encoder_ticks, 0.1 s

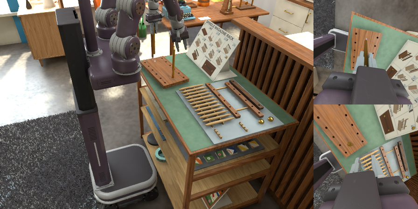R joints -31 19 27 100 0 15 -45, 442 44 275, 28 17 -94, 94 -26 23, 34. L joints 29 22 23 102 0 33 68, 388 370 256, 0 0 -100, 99 12 0, 14. Torso joints 841. Base. Camera -150 -1159 908, 27 74 -62, 94 -35 -1
1692,2262,2357,3182,2051,2216,1534,34,2377,2299,2312,3207,2048,2420,2819,14,841,0,0,2048

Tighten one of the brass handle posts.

1674,2311,2314,3118,2057,2351,1478,34,2378,2299,2312,3207,2049,2421,2818,0,841,0,0,2048
